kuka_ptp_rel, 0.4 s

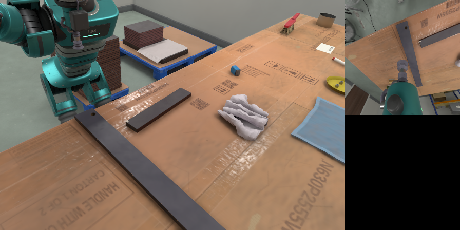R joints 160 43 -101 91 -60 106 -130, 397 -155 254, 0 0 -100, 0 100 0, 40. Torso joints 355. Camera 953 -362 522, -56 54 -63, 64 77 9

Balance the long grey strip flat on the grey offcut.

PTP_REL {A1 -5.31, A2 -3.98, A3 -1.31, A4 -7.30, A5 -4.15, A6 -3.17, A7 -2.71}
